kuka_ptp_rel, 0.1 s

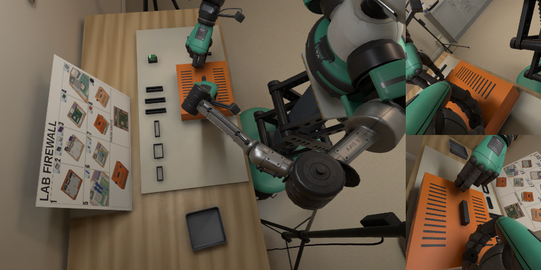R joints 100 68 -104 121 89 -43 -7, 445 -144 94, 0 0 -100, 53 85 0, 17, tips 16 31 124, 23 63 125, 6 63 124, -9 41 58, -21 40 52. L joints 102 38 -104 94 127 -61 -70, 445 41 95, -1 1 -100, 40 92 1, 17, tips 16 -30 124, 24 -60 125, 6 -63 126, -10 -40 59, -21 -40 54. Torso joints 233. Base. Camera 545 455 850, -8 -38 -92, -99 13 4

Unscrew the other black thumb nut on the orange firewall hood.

R: PTP_REL {A1 -1.20, A2 -1.73, A3 1.70, A4 -3.56, A5 7.13, A6 -3.78, A7 -12.56}
R: GRIP(2.6)
R: SET_ring({ring_x -0.9, ring_y 0.7, ring_z -0.7})
L: PTP_REL {A1 2.35, A2 1.97, A3 -2.62, A4 4.02, A5 -3.72, A6 6.02, A7 10.13}
L: GRIP(2.2)
